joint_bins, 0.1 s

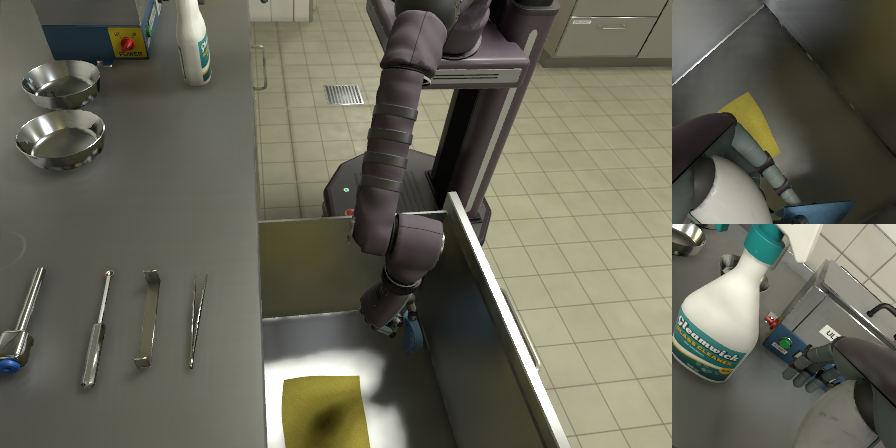R joints -84 53 -52 105 -1 23 45, 555 105 1002, 0 0 -100, 100 0 0, 114, tips 15 -24 137, 21 109 141, 4 109 141, -13 110 136, -28 111 118. L joints 51 57 -23 65 22 41 -75, 267 736 659, -52 -1 -85, -85 -1 52, 1, tips 14 -24 140, 15 -43 141, 7 -38 66, -9 -37 58, -23 -35 52. Torso joints 513. Camera 512 1206 1444, -14 -67 -73, -99 14 7

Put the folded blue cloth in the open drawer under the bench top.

128 128 128 128 128 128 128 255 128 128 128 128 128 128 128 128 128 128 128 128 128 128 128 131 137 130 121 127 126 130 0 128 128 128 128 128 128 128 128 128 128 128 128 128 128 128 128
